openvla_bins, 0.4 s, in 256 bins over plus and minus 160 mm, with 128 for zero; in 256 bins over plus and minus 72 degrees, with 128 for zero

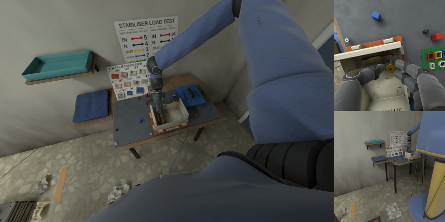R -60 -23 863, 0 61 80, -4 -80 61, 24, tips 0 -24 177, 15 23 178, -15 23 179. Base. Head -17 53. Camera 1574, 0 -60 -80

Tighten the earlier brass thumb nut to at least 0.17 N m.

127 129 128 128 132 132 1 128 133 128 128 124 128 128 128 128 128 128 128 128 128
